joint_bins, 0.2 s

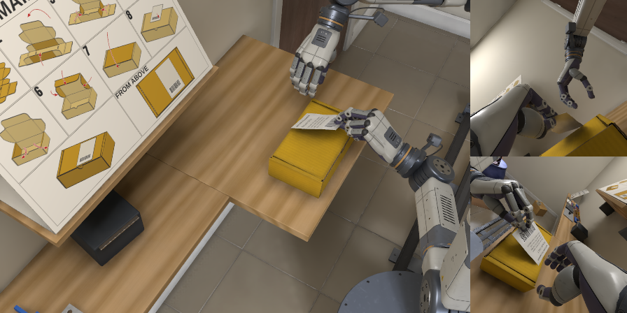R joints 32 41 -43 94 88 -69 -63, 480 -148 941, 0 11 -99, 0 99 11, 40, tips 15 19 124, 21 74 125, 4 75 125, -12 75 122, -27 77 109. L joints -5 6 -68 86 67 70 -76, 378 -74 944, 93 -1 -37, -37 8 -93, 0, tips 14 -40 124, 23 -49 125, 6 -52 125, -10 -43 56, -22 -42 51. Torso joints 842. Base. Camera 176 699 1809, 32 -52 -79, -85 -53 0

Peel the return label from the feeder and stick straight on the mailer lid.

134 117 121 122 117 128 135 107 128 128 128 128 128 128 128 128 128 128 128 128 128 128 128 129 126 128 116 125 133 137 0 128 128 128 128 128 128 128 128 128 128 128 128 128 128 128 128 128 128 128
